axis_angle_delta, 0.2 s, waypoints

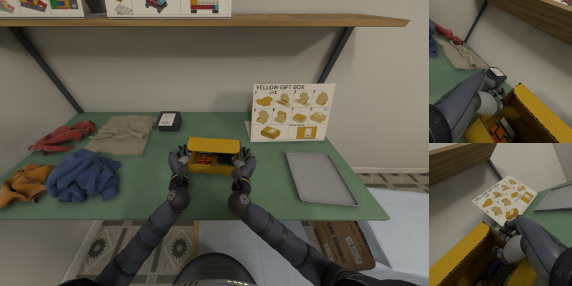R 527 -95 112, 90 37 -21, 40 -90 14, 24, tips 15 29 124, 21 69 125, 5 66 126, -13 64 122, -27 68 109. L 540 111 117, 87 -45 -20, -49 -86 -15, 0, tips 18 -40 124, 23 -55 126, 2 -51 125, -12 -45 121, -28 -49 109. Base. Head 0 46. Camera 131 0 575, 70 0 -72, 0 -100 0

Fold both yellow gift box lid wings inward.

right position: -1.2 0.0 0.5; rotation: 0.00 1.00 0.00 2.3; gripper: 3.4; thumb: 0.0 -0.8 0.0; index: 0.0 0.9 -0.1; middle: -0.1 0.7 -0.1; ring: 0.0 0.8 0.0; little: 0.0 0.7 0.0
left position: 0.0 -0.2 -0.3; rotation: 0.02 0.68 -0.73 1.0; thumb: 0.1 -3.2 -1.6; index: -0.3 1.9 -0.8; middle: 0.3 0.9 -0.4; ring: 0.1 0.2 -0.1; little: 0.0 0.0 0.0
base: 0.0 0.0 0.0
